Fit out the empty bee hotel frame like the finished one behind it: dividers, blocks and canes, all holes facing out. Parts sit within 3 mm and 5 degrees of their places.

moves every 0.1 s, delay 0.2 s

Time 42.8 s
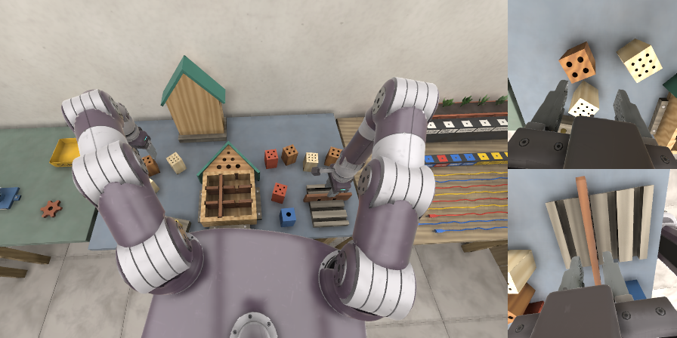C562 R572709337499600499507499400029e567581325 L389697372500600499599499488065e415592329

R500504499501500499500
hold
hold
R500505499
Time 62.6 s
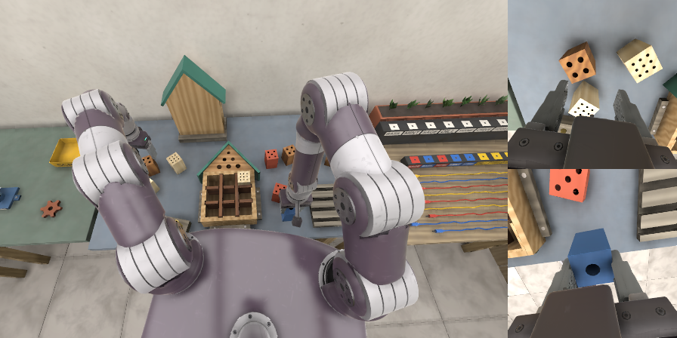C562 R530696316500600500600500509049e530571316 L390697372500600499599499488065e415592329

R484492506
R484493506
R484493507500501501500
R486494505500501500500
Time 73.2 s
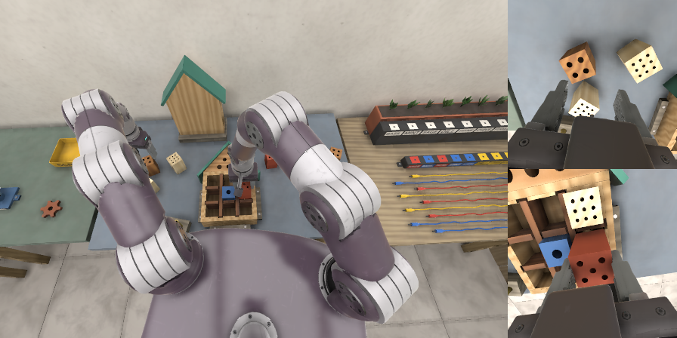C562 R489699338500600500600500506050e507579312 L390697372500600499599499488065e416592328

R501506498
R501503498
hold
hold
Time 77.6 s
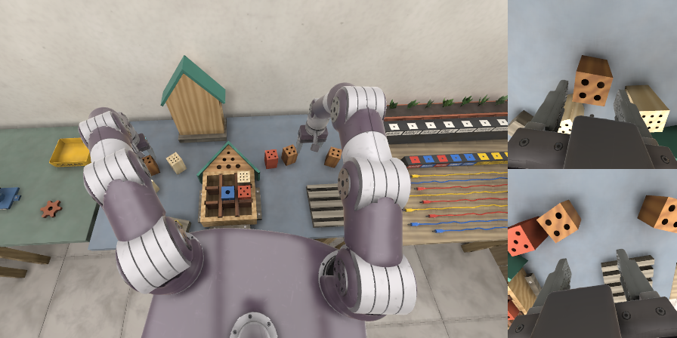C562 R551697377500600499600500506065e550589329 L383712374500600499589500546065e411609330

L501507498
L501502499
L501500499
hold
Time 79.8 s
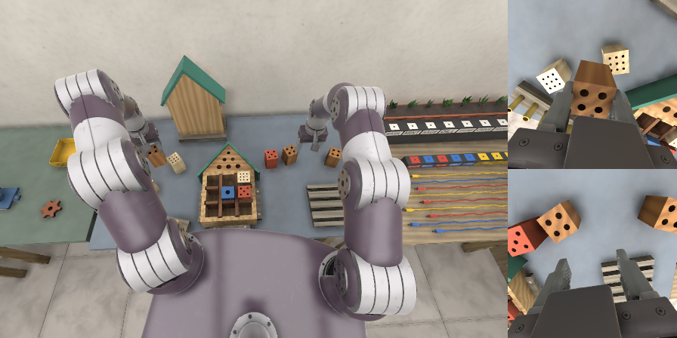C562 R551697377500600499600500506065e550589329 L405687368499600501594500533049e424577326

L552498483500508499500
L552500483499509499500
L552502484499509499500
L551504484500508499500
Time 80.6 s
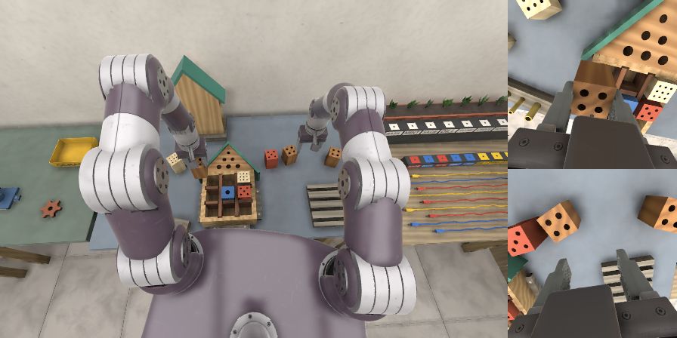C562 R551697377500600499600500506065e549589330 L448688354499600500600501510049e450568324

L505517498
L500509499
hold
hold
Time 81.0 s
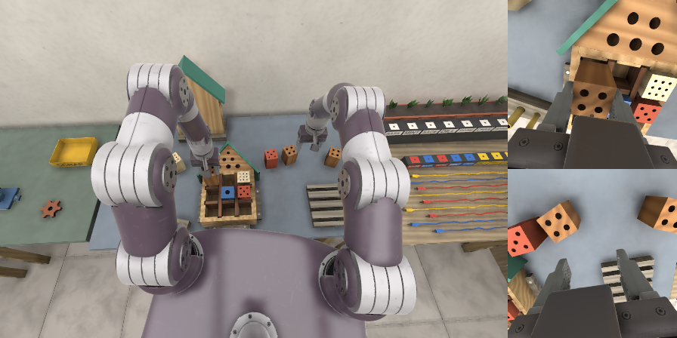C562 R551697377500600500600500506065e549589329 L455697352499600499600501505049e455575327

L501499499
hold
L500499500
L499500500501500499500
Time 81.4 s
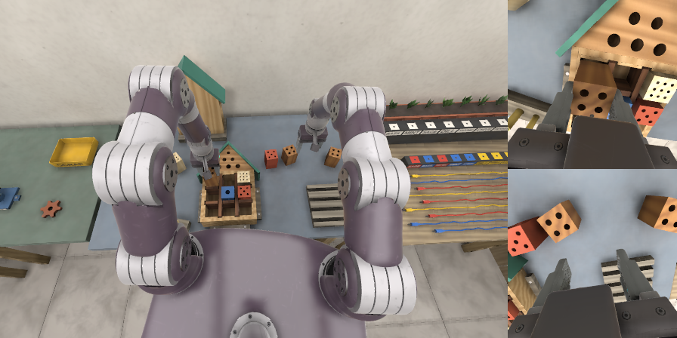C562 R551697377500600500600500506065e549589330 L455698352499600500600501505049e455575327

L499502500
L500503499
L500505499
L500506499
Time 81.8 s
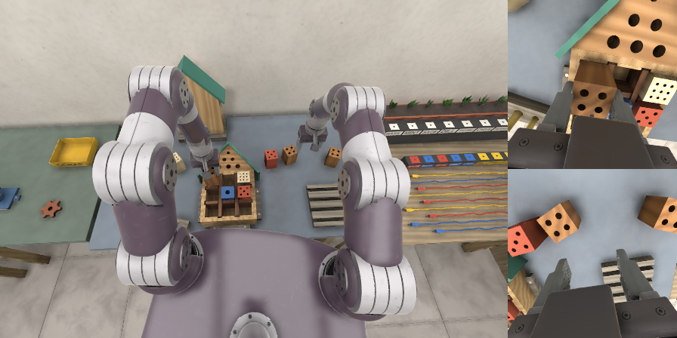C562 R551697377500600500600500506065e549589329 L455699352500600500600500505049e454576328

L500505499
hold
hold
hold
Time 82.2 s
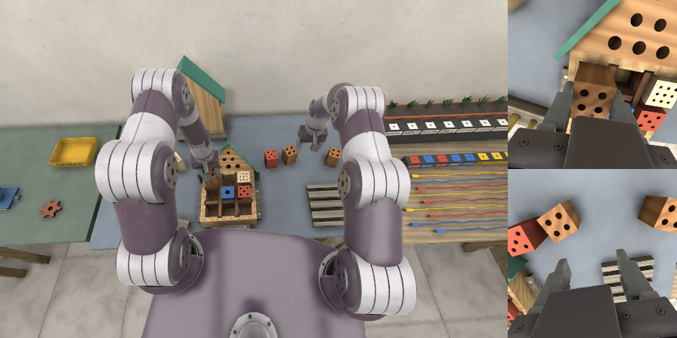C562 R551697377500600500600500506065e549589329 L455702352500600500600500505049e454578329

L501504499
L501512499
L500519499
L500523499
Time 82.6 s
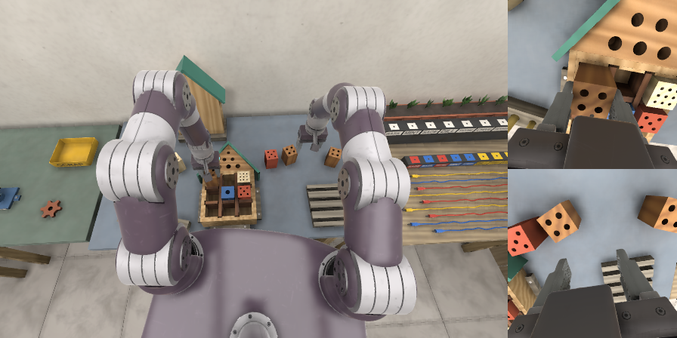C562 R551697377500600500600500506065e549589330 L455704353500600500600500505049e454579329

L500520498
L500514499
L500507499
L500503499500500500510
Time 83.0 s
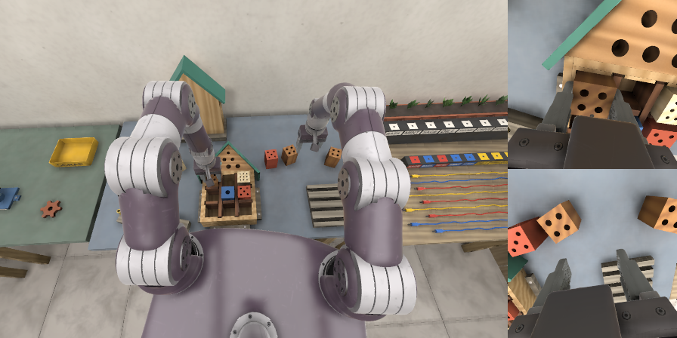C562 R551697377500600500600500506065e549589329 L455713352500600500600500505049e455587332

L500501499500500500506
L500500499
hold
L500497499
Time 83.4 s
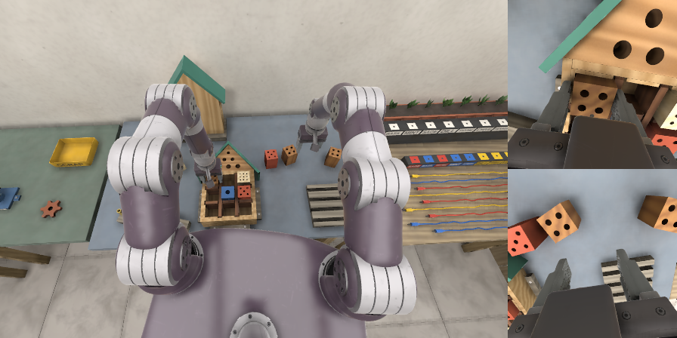C562 R551697377500600500600500506065e549589330 L455715352500600500600500505055e454590333

L500488499
L499478500500501500500
L489472505500507501500
L477471512500515501510
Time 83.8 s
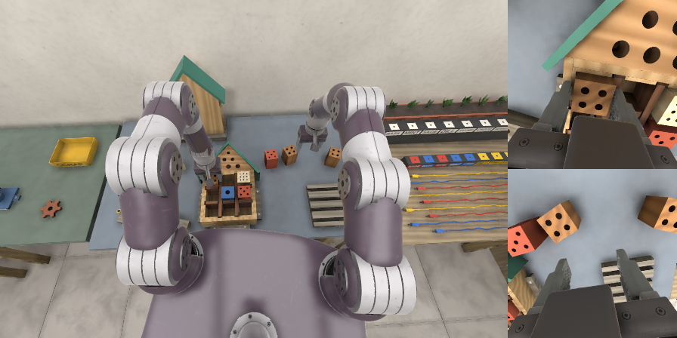C562 R551697377500600499600500506065e549589329 L455711352500600500600500505055e454588332

L466479518499521500500
L459489522499524500500
L455495524500526500500
L454498525500527501500
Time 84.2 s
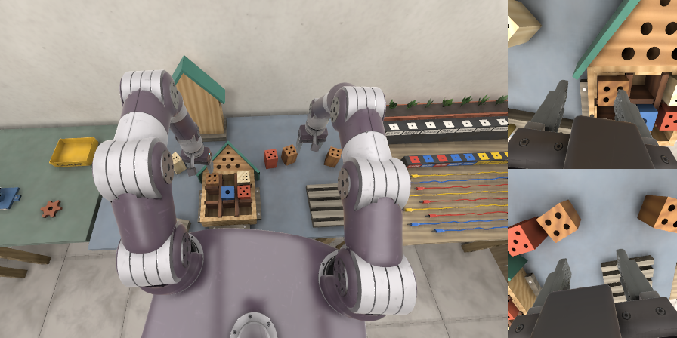C561 R551697378500600500600500506065e549589330 L444701359500600500598500481065e448580330

L455500524500526501500
L456503524500526501500
L458507523500525501500
L463512520501522501500
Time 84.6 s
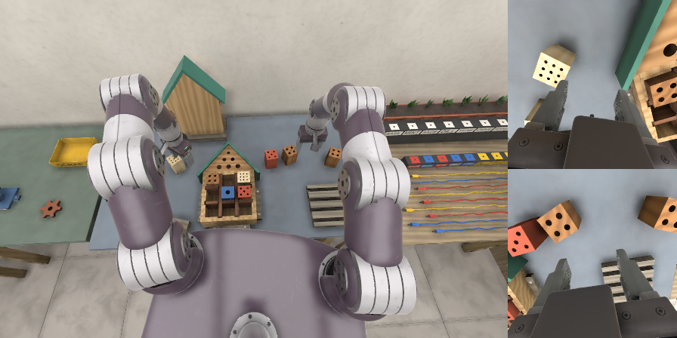C562 R551697377500600500600500506065e549589329 L424701370501600499583499445065e436585332

L478515512501514501500
L493516504
L500510500
hold
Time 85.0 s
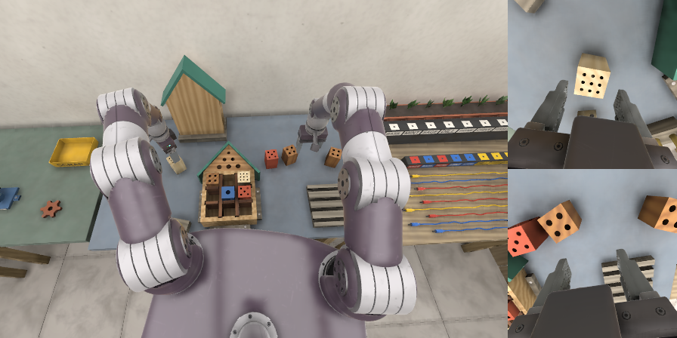C562 R551697377500600500600500506065e550589329 L412707377501600499565499424065e428595334

L501499499
hold
L500500499
L500504498
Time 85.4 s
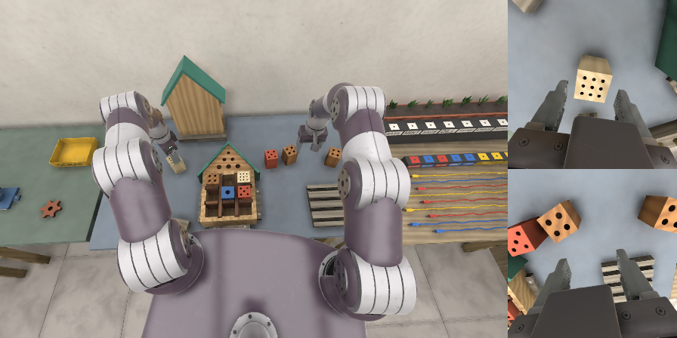C562 R551697377500600500600500506065e549589329 L412709377500600499566500425065e427598335

L500509498500501500500
L501515498
L501517499
L501514499
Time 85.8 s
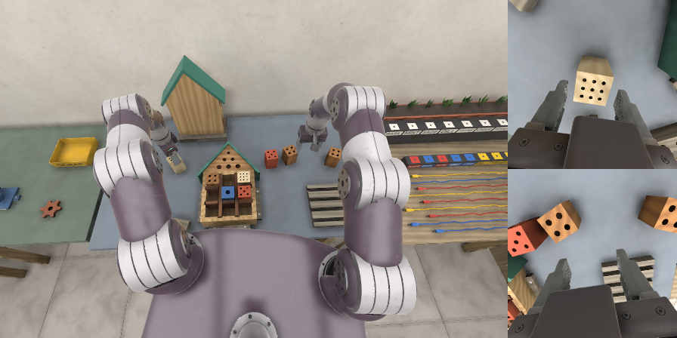C562 R551697377500600500600500506065e549589329 L411712377500600499565499424065e427600335

L501509499
hold
hold
L500498498500500500472
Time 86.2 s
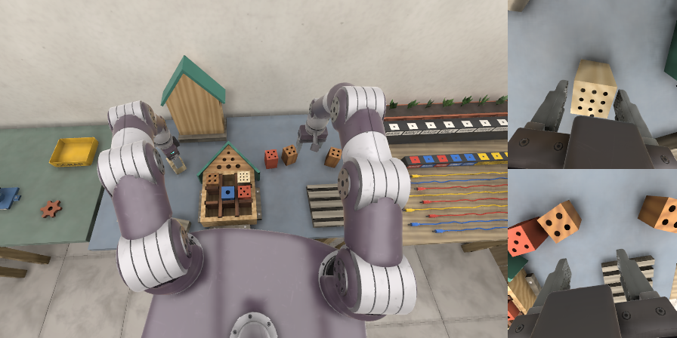C562 R551697377500600500600500506065e550589329 L412718377500600499565499424065e427606335

hold
L501499499
hold
L501498499
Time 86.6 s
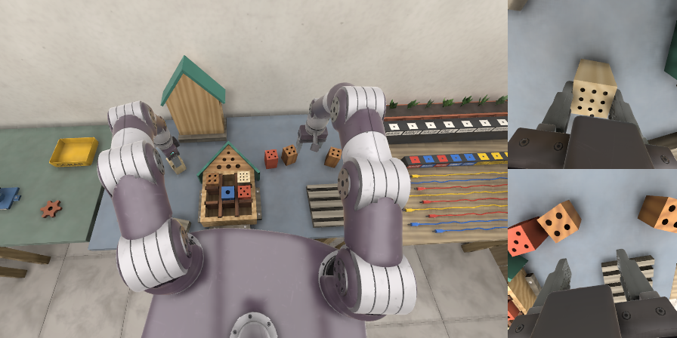C562 R551697377500600500600500506065e549589329 L411718377500600499565499424049e427606335

L501490499
L501479499
L501465499
L501455498
L503450496500502500500
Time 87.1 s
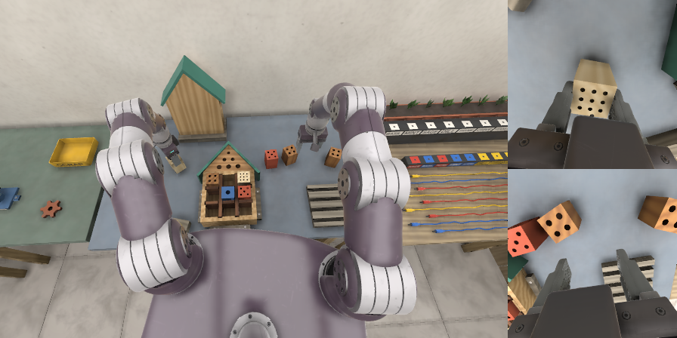C562 R551697377500600499600500506065e550589329 L412714377500600499565499424049e427602335

L508452492500504500500
L519462483499508500500
L530475472499513500500
L537485466499515500500
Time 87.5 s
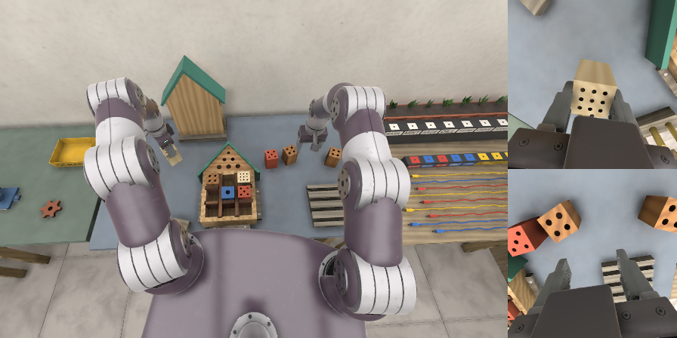C562 R551697377500600499600500506065e550589329 L413694376500600500563500422049e429585331

L539489464499516500500
L538493464499516500500
L538496464499515499500
L539499464499515499500
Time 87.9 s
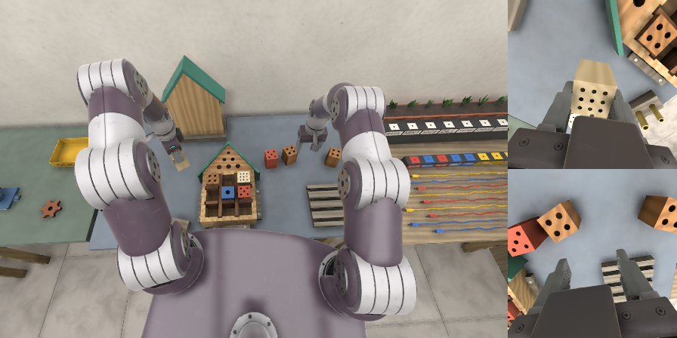C562 R551697377500600499600500506065e549589329 L427687363499600500545500411049e437571325

L539501464500515499500
L538504464500516499500
L537508465499515500500
L529517472499512500500
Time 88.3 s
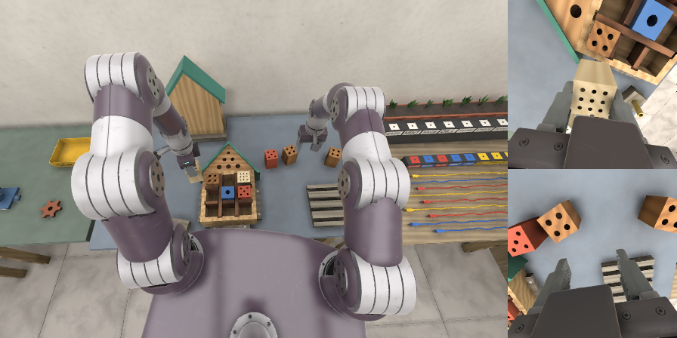C562 R551697377500600499600500506065e549589330 L443686348499600500524500403049e447565320

L519525481500509499500
L509524490
L503517497
L500508499
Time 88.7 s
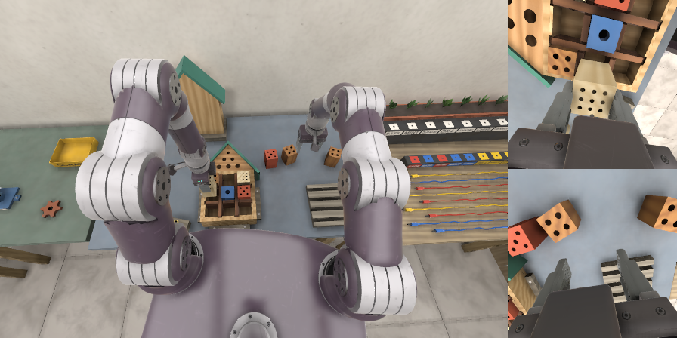C561 R551697378500600500600500506065e549589330 L455693337500600500506500400049e454568321

hold
hold
hold
L501499499
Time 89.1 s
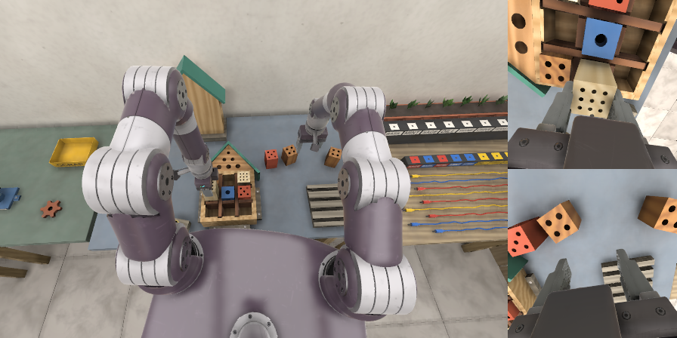C562 R551697377500600499600500506065e549589329 L456698336500600500505500400049e455572323

L500500500
L500502499499501500500
L500504499
L500505499
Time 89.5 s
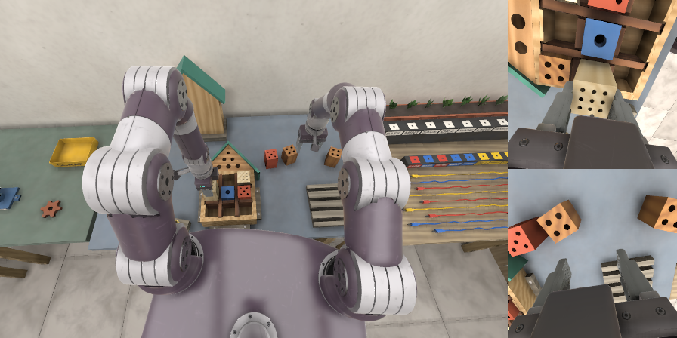C562 R551697378500600500600500506065e549589330 L456698336500600500505500400049e455572323

L500506499
L500504499
hold
hold
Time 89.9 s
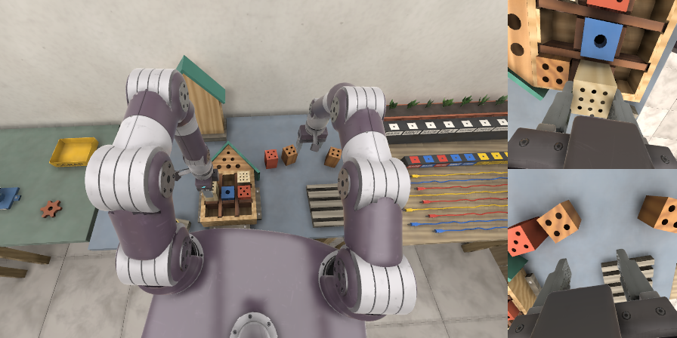C562 R551697377500600500600500506065e549589330 L456701336500600499504499400049e455575324

L500505499
L500512499
L500519499
Re500502502 L500523499e501524503
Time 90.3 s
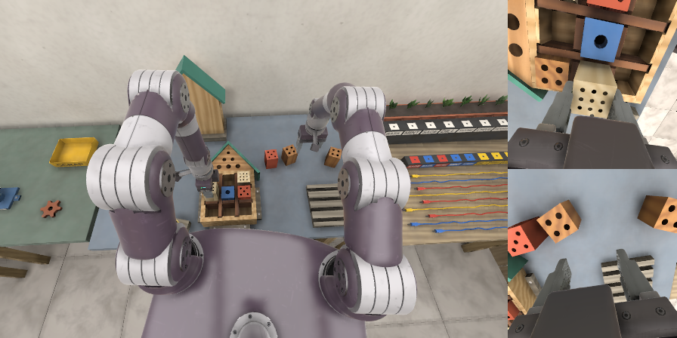C562 R551697378500600500600500506065e549589330 L456703336500600498504498400049e455576325

Re500501502 L500520499e501521500
Re500501502 L500513498e501515499
L500507499
L501504499501500500510
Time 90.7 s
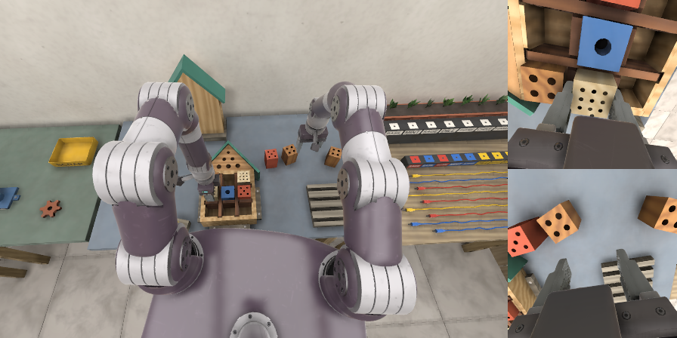C562 R551697377500600499600500506065e549588330 L456711336500600498504498400049e455584327

L501501499501500500506
hold
hold
L500497500
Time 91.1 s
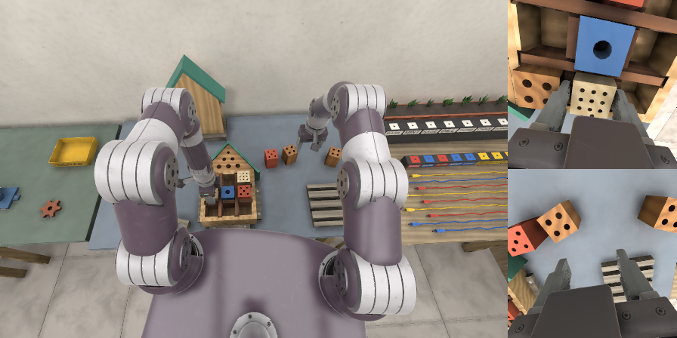C562 R551697378500600500600500506065e549588330 L456714336500600499504499400057e455587327

L500488499
Re500502500 L498477500500499500500e499479499
Re500502499 L489468504500494501500e491471501
Re500502499 L478466510500489500510e482470499
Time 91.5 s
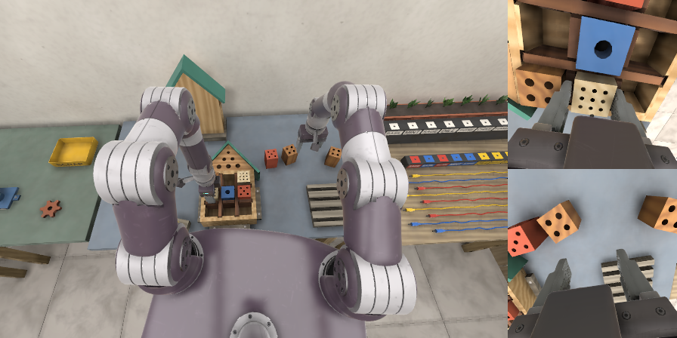C562 R551697377500600499600500506065e549588330 L456712336500600499504499400055e455585326

L466473517500485500500
L457482522500483500500
L452488524499482500500
L451492524500482501500
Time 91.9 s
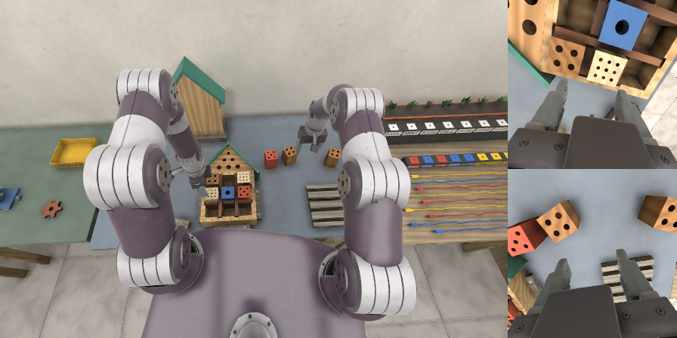C561 R551698378500600500600500506065e549590330 L447701341500600500518500402065e448575325

L451495524500482501500
L452497524500482501500
L452499524500482501500
L452502524501482501500
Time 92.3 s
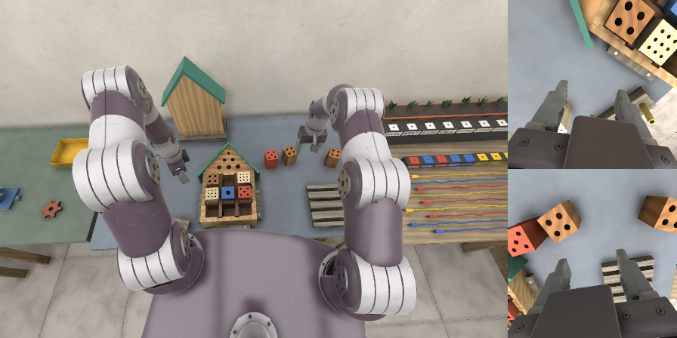C562 R551698377500600500600500506065e549590330 L427697352500600499544499410065e435575325

L454506523501482501500
L458509521501484501500
L471512514500489501500
L486513507500493501500
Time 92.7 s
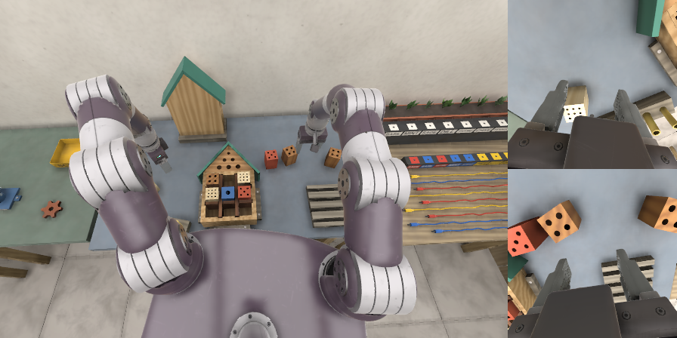C562 R551698377500600500600500506065e549590330 L407698362500600500566499425065e423583327

L496509502
hold
L501499499
hold
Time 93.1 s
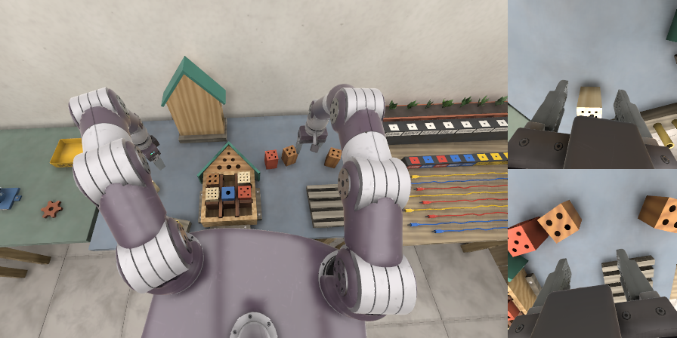C562 R551698377500600500600500506065e550590329 L399703367500600499574499433065e419591328

L500499499 B500500501
B501497511
B502491528
B503486544
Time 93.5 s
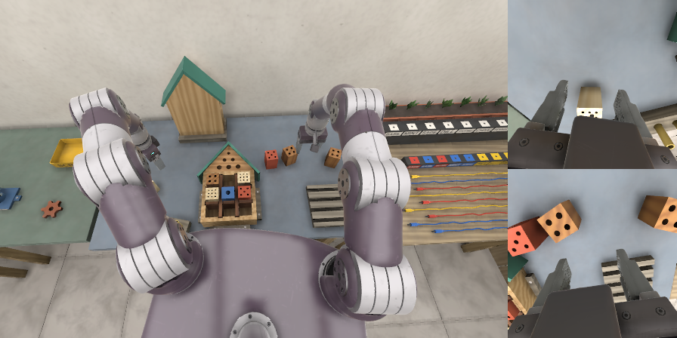C562 R551698377500600500600500506065e549590330 L399704367500600499574500433065e419591329

B504484550
B504486544
B502491529
hold
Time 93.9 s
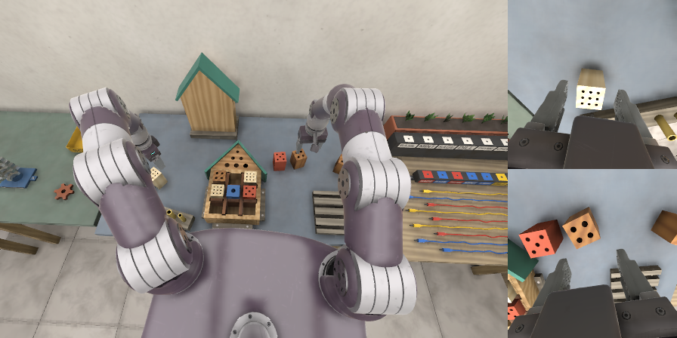C562 R552698377500600500600500506065e550590330 L399704367500600499574500433065e419591329

hold
hold
hold
hold
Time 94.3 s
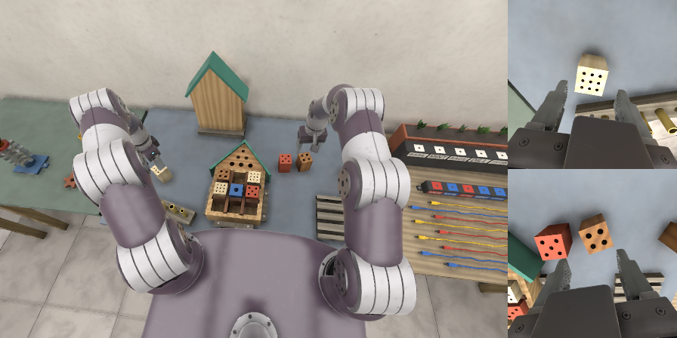C562 R551698377500600499600500506065e549590329 L398704367500600500574500433065e419591329

hold
L500512498
L499524497
L499522497
